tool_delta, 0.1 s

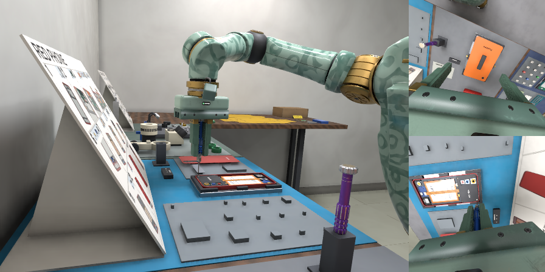R -4 145 626, 0 100 0, -92 0 -39, 13. L 231 -13 150, 0 100 0, 40 0 -91, 110. Base. Camera 221, 1 18 98, 100 -5 0

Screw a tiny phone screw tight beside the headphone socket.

R499501501500500452487 L500500500
